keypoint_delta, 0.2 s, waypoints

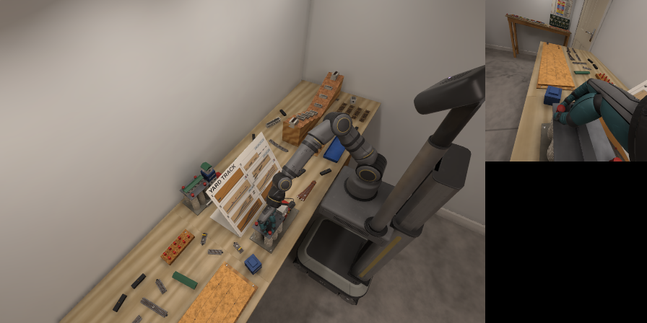R 35 957 432, 19 88 -44, -92 1 -38, 5, tips 14 27 105, 14 51 106, 5 37 57. Base. Camera 1091, -6 76 65, 100 8 0

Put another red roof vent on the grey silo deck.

R500500500508501503492501496t499494500i500507500m500500501 B500500500
